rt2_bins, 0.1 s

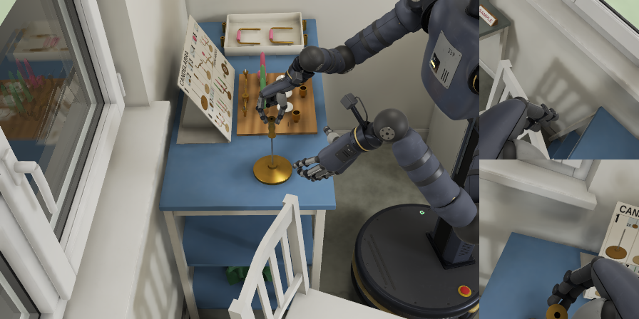R 586 -90 230, 13 29 -95, 89 -46 -2, 18, tips 15 29 124, 23 62 125, 7 63 125, -10 42 56, -22 42 51. L 552 218 394, 25 -80 -55, -75 -52 42, 96, tips 15 12 123, 21 -106 124, 4 -106 125, -13 -107 122, -28 -104 102. Base. Camera 843 1122 1332, -9 -69 -72, -98 18 -6

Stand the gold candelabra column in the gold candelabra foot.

0 128 128 120 128 128 128 246 128 128 128 128 128 128 128 128 128 128 128 128 128 128 128 128 128 128 128 128 128 0 128 128 128 128 128 128 128 128 128 128 128 128 128 128 128 128 128 128
